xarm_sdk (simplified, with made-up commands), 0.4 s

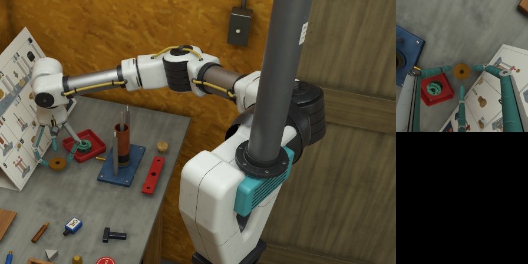R 687 -98 860, 0 0 -100, 88 47 0, 61, tips 0 -37 199, 32 18 199, -32 18 200. Base. Camera -365 636 2078, 45 -60 -66, -76 -65 8
arm.set_servo_cartesian([687.2, -98.1, 860.4, -179.9, 0.1, 118.3])
arm.set_gripper_position(297)
arm.move_thumb(0.0, -37.1, 199.2)
arm.move_index(32.0, 18.3, 199.5)
arm.move_middle(-32.0, 18.4, 199.6)
base.move(0.0, 0.0, 0.0)

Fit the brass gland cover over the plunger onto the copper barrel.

arm.set_servo_cartesian([687.4, -98.7, 835.6, -179.9, 0.1, 118.3])
arm.set_gripper_position(300)
arm.move_thumb(0.0, -36.8, 199.2)
arm.move_index(33.0, 18.7, 199.5)
arm.move_middle(-31.9, 18.3, 199.5)
base.move(-0.1, 0.1, 0.0)
